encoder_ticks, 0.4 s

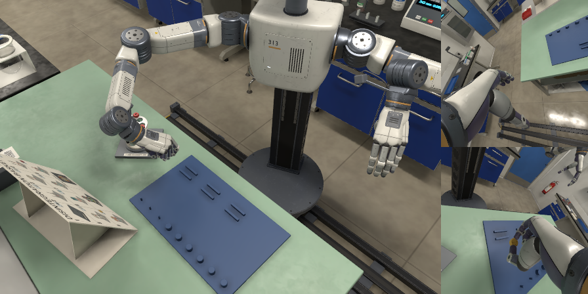R joints 96 52 -106 74 138 -84 -100, 539 -286 112, -1 6 -100, -41 91 6, 7, tips 18 31 107, 18 61 108, 6 45 63, -10 42 56, -22 42 51. L joints 61 78 -33 129 76 -91 44, 448 330 258, 0 0 -100, -100 0 0, 96, tips 15 12 123, 21 -105 124, 4 -107 125, -13 -106 122, -28 -105 102. Torso joints 633. Base. Camera 1176 218 1008, -61 -29 -74, -37 93 -6
3144,2636,838,2886,3614,1090,914,7,18,31,107,18,61,108,6,45,63,-10,42,56,-22,42,51,2742,2936,1675,3514,2916,1018,2554,96,15,12,123,21,-105,124,4,-107,125,-13,-106,122,-28,-105,102,633,0,0,2048

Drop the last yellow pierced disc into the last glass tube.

3198,2742,820,2923,3531,831,646,0,18,37,104,19,54,105,6,45,63,-10,42,56,-22,42,51,2749,2931,1677,3512,2919,1009,2554,96,15,12,123,21,-105,124,4,-107,125,-13,-106,121,-28,-105,102,630,0,0,2048
